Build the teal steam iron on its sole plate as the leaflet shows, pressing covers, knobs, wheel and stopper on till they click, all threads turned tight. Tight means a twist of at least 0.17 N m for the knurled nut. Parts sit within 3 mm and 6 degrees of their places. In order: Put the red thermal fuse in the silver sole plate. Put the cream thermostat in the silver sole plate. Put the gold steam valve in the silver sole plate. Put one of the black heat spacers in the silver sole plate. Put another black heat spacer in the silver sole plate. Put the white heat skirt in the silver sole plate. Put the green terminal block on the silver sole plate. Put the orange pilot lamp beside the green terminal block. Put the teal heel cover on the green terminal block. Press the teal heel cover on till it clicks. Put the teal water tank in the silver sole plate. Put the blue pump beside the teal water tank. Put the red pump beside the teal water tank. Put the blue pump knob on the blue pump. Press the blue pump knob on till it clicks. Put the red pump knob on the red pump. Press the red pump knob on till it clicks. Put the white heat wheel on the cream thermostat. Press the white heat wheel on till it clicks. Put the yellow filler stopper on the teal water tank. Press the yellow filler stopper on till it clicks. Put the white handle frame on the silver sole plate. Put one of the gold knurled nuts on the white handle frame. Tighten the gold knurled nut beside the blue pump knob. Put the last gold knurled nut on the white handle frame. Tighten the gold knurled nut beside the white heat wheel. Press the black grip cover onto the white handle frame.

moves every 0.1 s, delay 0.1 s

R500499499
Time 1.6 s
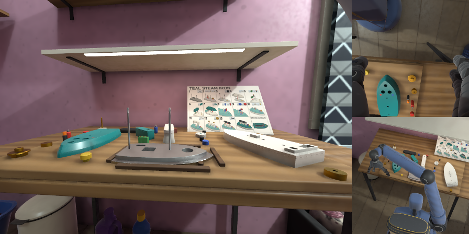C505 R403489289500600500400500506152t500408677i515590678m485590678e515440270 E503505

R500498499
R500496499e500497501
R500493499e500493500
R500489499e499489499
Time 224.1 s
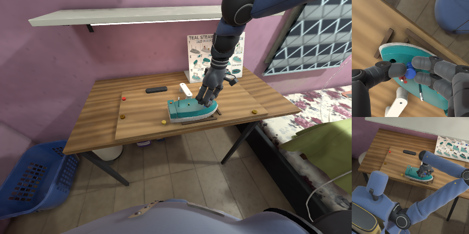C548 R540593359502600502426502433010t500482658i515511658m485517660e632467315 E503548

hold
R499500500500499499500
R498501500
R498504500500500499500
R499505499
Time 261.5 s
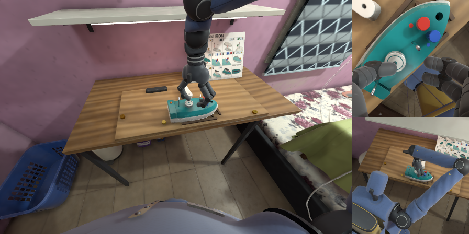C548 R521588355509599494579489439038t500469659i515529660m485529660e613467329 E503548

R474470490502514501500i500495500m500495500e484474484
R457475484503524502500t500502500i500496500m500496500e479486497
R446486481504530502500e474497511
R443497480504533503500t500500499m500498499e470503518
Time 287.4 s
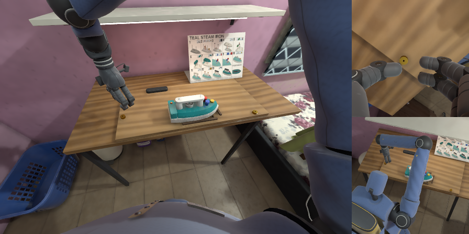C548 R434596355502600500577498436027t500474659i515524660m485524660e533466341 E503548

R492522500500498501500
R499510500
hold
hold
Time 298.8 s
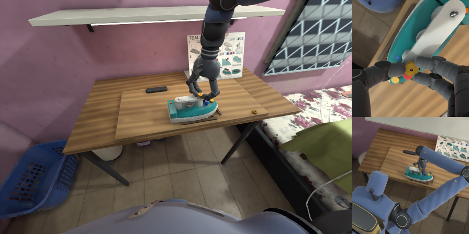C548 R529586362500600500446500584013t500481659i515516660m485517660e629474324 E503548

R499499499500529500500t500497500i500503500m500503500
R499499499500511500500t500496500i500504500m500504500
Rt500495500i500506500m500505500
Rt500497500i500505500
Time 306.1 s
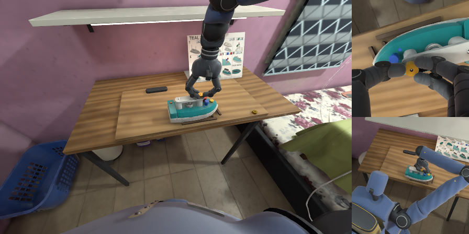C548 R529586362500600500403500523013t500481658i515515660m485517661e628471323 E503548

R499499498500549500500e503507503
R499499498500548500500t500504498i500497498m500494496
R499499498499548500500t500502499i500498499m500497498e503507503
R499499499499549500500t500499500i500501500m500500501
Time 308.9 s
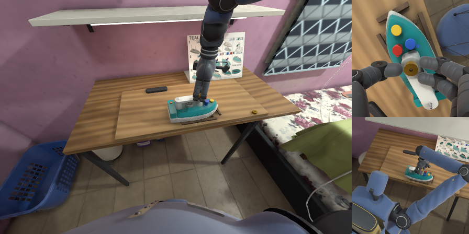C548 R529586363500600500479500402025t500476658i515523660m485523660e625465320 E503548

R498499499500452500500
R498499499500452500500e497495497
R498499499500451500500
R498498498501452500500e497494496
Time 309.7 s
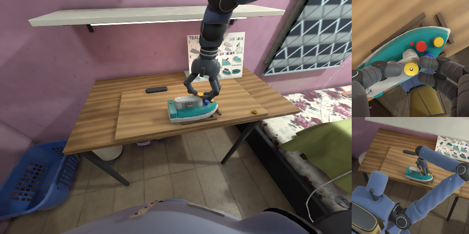C548 R528587362500600500596500473025t500476658i515523660m485523660e621459316 E503548

R499499498501452500500
R499499498501452500500e497494495
R500499498500451500500
R499498499500452500500
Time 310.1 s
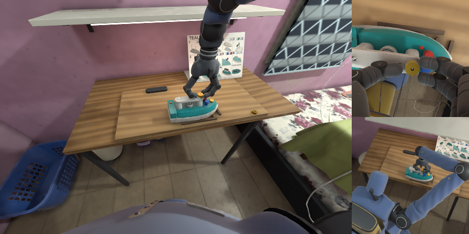C548 R528587362500600500594500535025t500476658i515523660m485523660e619456315 E503548

R499499499501452500500i500499500m500499500e497494495
R500499499501451500500t500503499i500498499m500498499
R500498498500457500500t500505500i500495500m500495500
R499498499500475500500
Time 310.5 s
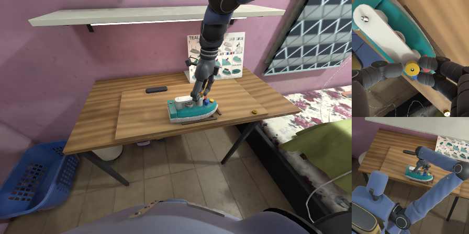C548 R529586362500600500543500590021t500478658i515521660m485521659e618453312 E503548

Rt500503501i500496501m500496501
Rt500502500i500495500m500495500
Rt500498500i500499500m500499500
Rt500500499i500499499m500499499
Rt500503498i500497498m500497498
Rt500505498i500496498m500496498
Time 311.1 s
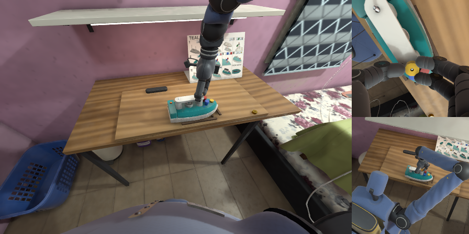C548 R529586362500600500537500593015t500480658i515517660m485518660e617453312 E503548

R499499498500506500500i500496498e499500500
R499499499500523500500t500504498i500494498m500495498
R498499499500540500500m500494498
R498499499500548500500e505509506
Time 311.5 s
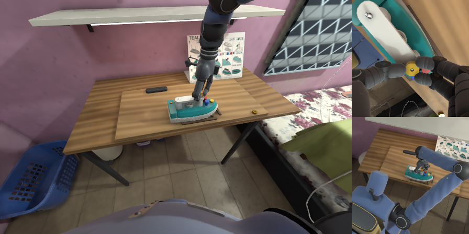C548 R529586362500600500556500583013t500482657i515517660m485518660e617453312 E503548

R498499499500549500500
R499499499500549500500e504508505
R499499499499549500500
R499499499499549500500
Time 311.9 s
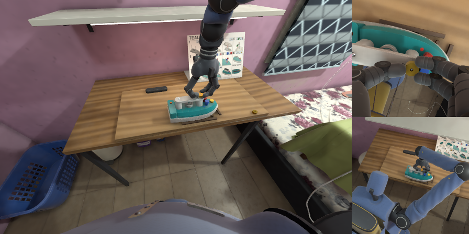C548 R529586362500600500597500526013t500481657i515516660m485517660e619456314 E503548

R499499500500549500500e505509506
R499499500500549500500
R499499500500549500500e505508505
R499499500500549500500
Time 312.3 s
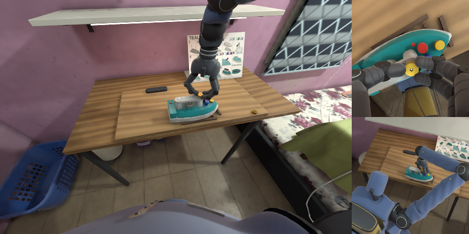C548 R529586363500600500585500448013t500481658i515516660m485517660e621460317 E503548

R499499500500548500500e505508504
R499499500500548500500
R499499500500549500500e506509505
R500499500500549500500
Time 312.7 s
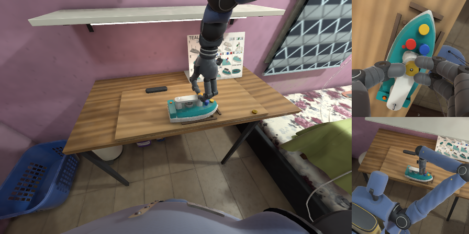C548 R529586363501600500539500408013t500481658i515516660m485517660e622462318 E503548

R500499500500549500500e507508504
R500499499500548500500
R500499499500548500500e506508503
R500499499500548500500
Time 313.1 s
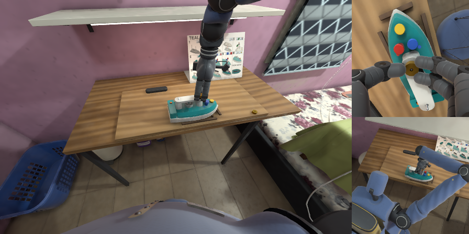C548 R529586363501600500461500408013t500481657i515516660m485517660e625466320 E503548

R500499499500549500500e506508503
R500499499500549500500
R499499499500549500500e505507503
R499499499500549500500
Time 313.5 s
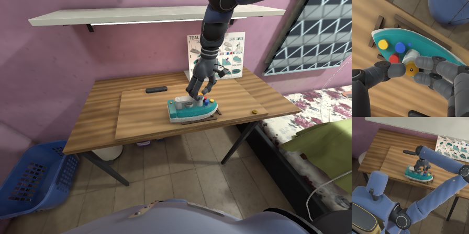C548 R529586362500600500410500456013t500481657i515516660m485517660e626468322 E503548

R499499499500549500500e505507503
R499499499500549500500
R499499499500548500500e505507503
R499499498500548500500
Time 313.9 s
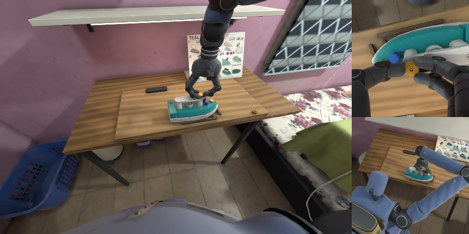C548 R529586362500600500401500517013t500481658i515516660m485517660e627470323 E503548

R499499498500549500500e504506502
R499499498500549500500
R499499498500549500500t500503499i500497498m500497498e504507503
R499499499499548500500t500501500i500499500m500499500
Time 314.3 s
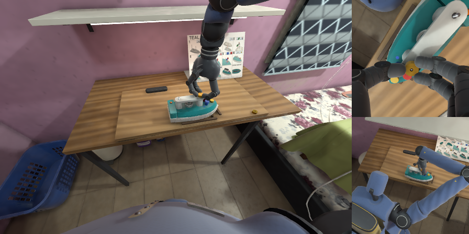C548 R529586362500600500444500583013t500481658i515516660m485517660e629473324 E503548

R499499499499545500500t500499500i500501500m500501500e503506503
R499499499500529500500t500497500i500503500m500503500
Rt500496500i500504500m500504500
R499499499500502500500t500496500i500504500m500505500
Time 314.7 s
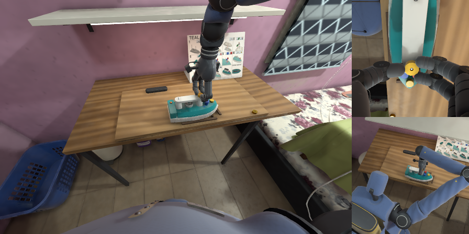C548 R529586362500600500483500599017t500479658i515518660m485518660e629474325 E503548

Rt500498500i500503500
Ri500503500
hold
hold
R499499499500480500500t500499501
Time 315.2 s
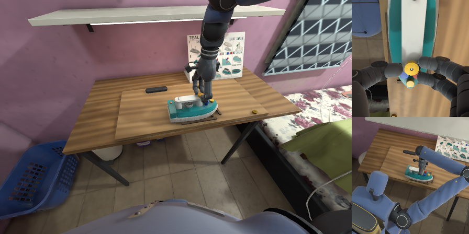C548 R529586362500600500484500599024t500476658i515522661m485523660e629474325 E503548

R499499499500460500500e501497497
R500499499501452500500
R500498499501452500500e500495496
R500498500500451500500
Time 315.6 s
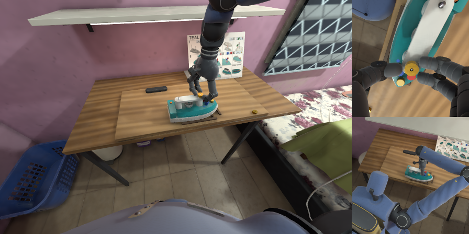C548 R529586362500600500435500576025t500475659i515523661m485523660e629473324 E503548

R499498500500451500500e499497498
R499500500501451500500
R499499500501452499500e498495497
R499499500500452499500
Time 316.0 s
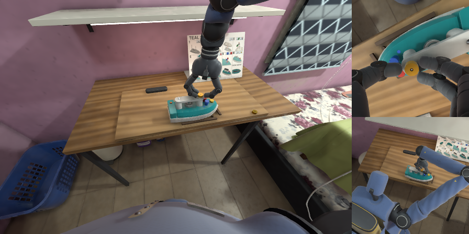C548 R529587362500600500401500514025t500475659i515523661m485523660e628471323 E503548

R498498500500452500500e498494496
R499499500500452500500
R499498500501452500500e499494496
R498499500501451500500
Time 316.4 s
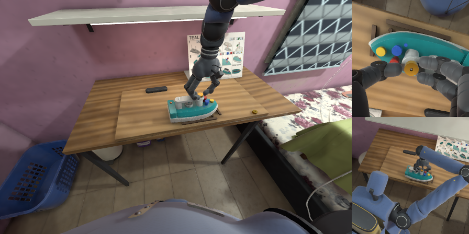C548 R529586362500600499411500454025t500475659i515523661m485523660e626468322 E503548

R498499499501451500500e498495497
R498499499500452500500
R498498499500452500500e497494496
R498499500501451500500
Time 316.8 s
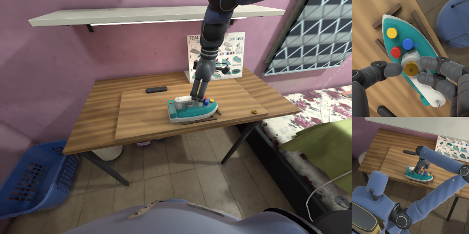C548 R529587363500600499471499404025t500475659i515523661m485523660e625465320 E503548

R498499499501451500500
R499499499501452499500e497494497
R499499499501452499500
R498498498500452500500e497494496
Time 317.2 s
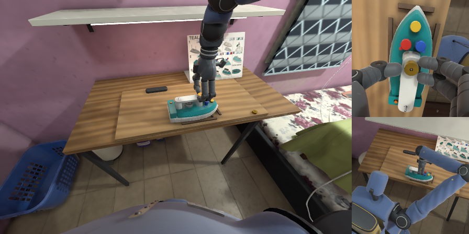C548 R529587363500600500533500406025t500475659i515523660m485523660e623463319 E503548

R498499498500451500500
R498499498500451500500e497494496
R498499498500451500500
R498498498501452500500e497494495
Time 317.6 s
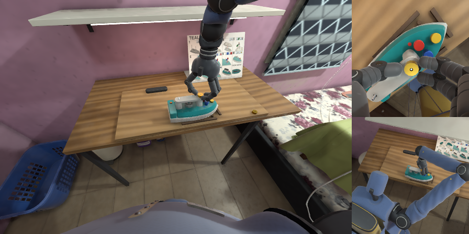C548 R528587362500600499591499458025t500475659i515523660m485523660e621459317 E503548

R499499498501452500500
R499499498500452500500e498494495
R499499499500452500500
R500498499500451500500
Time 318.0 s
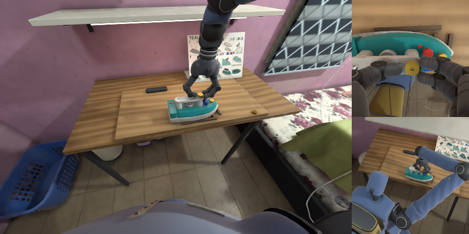C548 R528586362500600500596500527025t500475659i515523660m485522660e619456315 E503548

R500499498500451500500t500501500i500499500m500499500e497494495
R500499498501452500500t500502500
R499498499501453500500t500503500i500497500m500497500
R499498499500467500500t500505500i500495500m500495500e498497498
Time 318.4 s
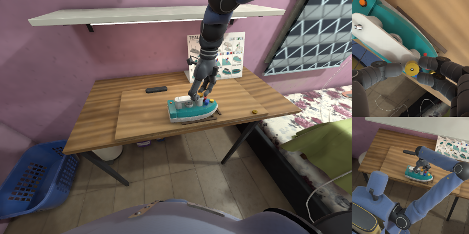C548 R529586362500600500562500578024t500476659i515522660m485522660e618454313 E503548

Ri500495500m500495500
Rt500504500i500495500m500495500
R499499499500500500500t500503500i500498500m500500499
Rt500500499i500499499m500498499
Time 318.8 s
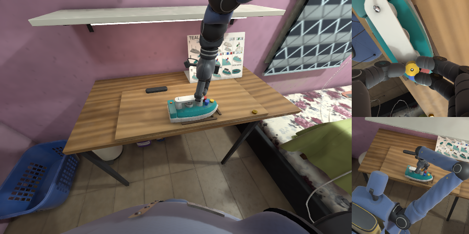C548 R529586362500600499537500593015t500481659i515518661m485518661e617453312 E503548

Rt500502498i500497498m500497498
Rm500496498
R499499499500501500500t500503498i500495498m500495498
R499499499500516500500
R498499499500535500500t500503498e504506504
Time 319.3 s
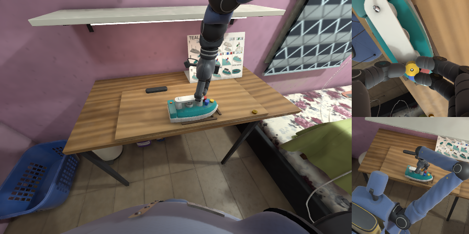C548 R529586362500600499537501593014t500481658i515517660m485518660e617453312 E503548

R498499499500546500500t500504498m500495498
R498499499500549500500t500505498i500495498
R498499499500549500500m500494498e505508506
R499499500500549500500
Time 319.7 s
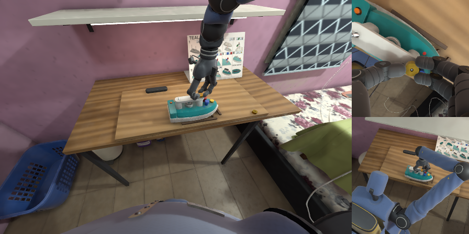C548 R529586362500600500583500556014t500481658i515517660m485517660e619456314 E503548

R499499499500549500500m500495498
R499499500499549500500e505509506
R499499500499549500500
R499499500500549500500
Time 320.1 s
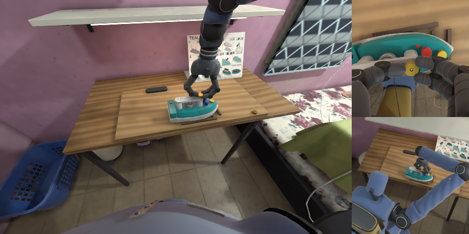C548 R528587362500600499598500479013t500481658i515516660m485517660e621459317 E503548

R499499500500548500500e506509504
R499499500500548500500
R499499499500548500500e505508504
R499499499500549500500
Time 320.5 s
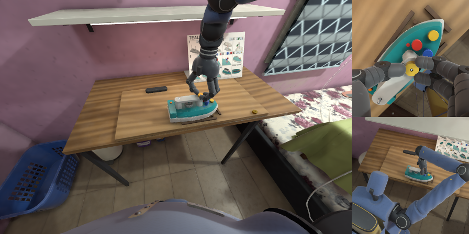C548 R529586363500600500561500420013t500481658i515517660m485517660e623462318 E503548

R500499499500549500500e506508505
R500499499500549500500
R500499499500548500500e505508504
R500499499500548500500
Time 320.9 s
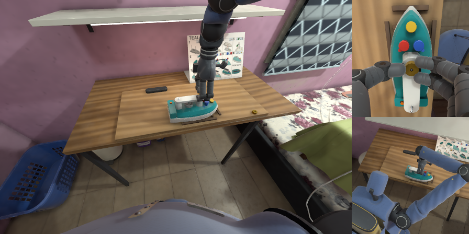C548 R529587363500600500494500400013t500481658i515516660m485517660e624465320 E503548

R499499499500549500500e505508503
R499499499500549500500
R499499499500548500500e505507503
R499499499500549500500
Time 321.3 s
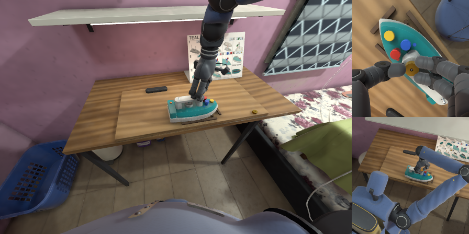C548 R529586363500600500437500423013t500481658i515516660m485517660e626467321 E503548

R499499499500549500500e505508504
R499499499500548500500
R499499499500548500500e505507503
R499498499500549500500
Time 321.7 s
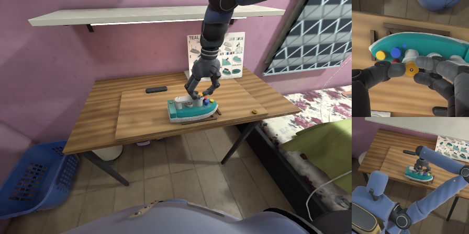C548 R529587362500600500402500483013t500481658i515516660m485517660e627470323 E503548

R499498499500549500500e505507502
R499499499500549500500
R499499498499549500500e504506503
R499499498499548500500t500504498i500496498m500496498
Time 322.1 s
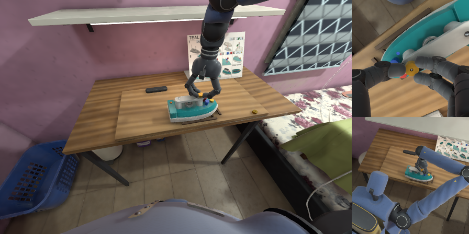C548 R529586362500600500414500552013t500481658i515516660m485517660e628472324 E503548

R499499498500549500500t500501499i500498499m500498499e504506503
R499499498500549500500t500499500i500501500m500501500
R499499499500536500500t500498500i500502500m500502500
R499499499500517500500t500497500i500503500m500503500
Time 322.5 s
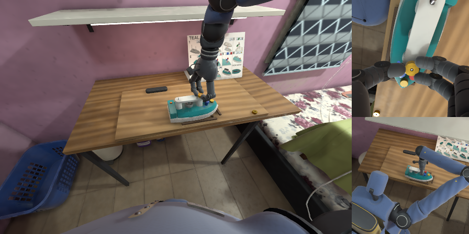C548 R529587362500600500476500597015t500480658i515517661m485518660e629475326 E503548

R499499499500504500500t500496500i500505500m500504500
Rt500496500i500506500m500505500
Rt500498500i500504499
Ri500501500m500502500
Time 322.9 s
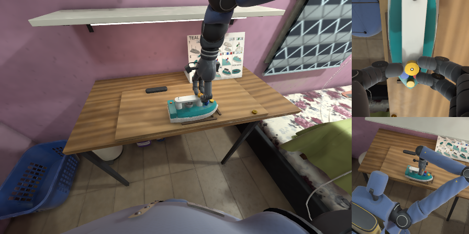C548 R529587362500600500484500599024t500476658i515523660m485522660e629476326 E503548

R499499499500488500500e500498497
R499498499500469500500
R499498499501456500500e500497497
R500499500501452500500
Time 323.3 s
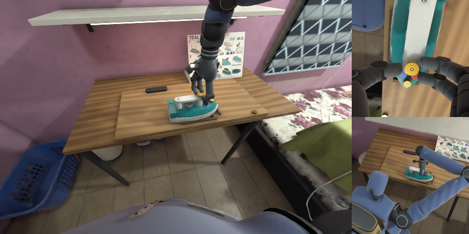C548 R529586362500600500456500590025t500476658i515523660m485523660e629474325 E503548

R500499500500451500500e499495497
R500499500500452499500
R499498499501452499500e498495497
R499499499500452500500e499496497
